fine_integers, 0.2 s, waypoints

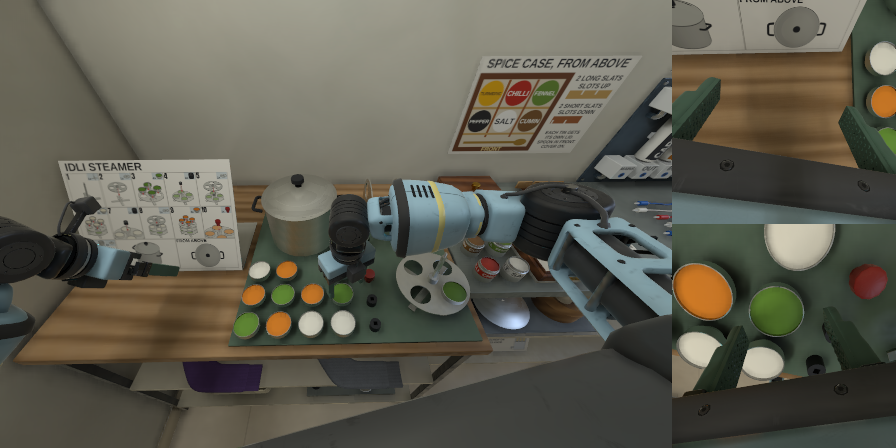R 451 -101 74, -1 0 -100, 31 -95 -1, 70. L 530 304 162, 46 -22 -86, -43 -90 0, 110. Base. Head -12 45. Camera 165 -17 572, 69 -15 -71, -21 -98 0
45150,-10080,7379,-30974,-4949,79,6980,53043,30413,16188,28515,-6441,7753,11000,0,0,0,-2106,7834

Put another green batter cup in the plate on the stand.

45374,-9015,6930,-30927,-5026,44,6980,53037,30393,16273,28508,-6444,7768,11000,-20,8,1,-2106,7825
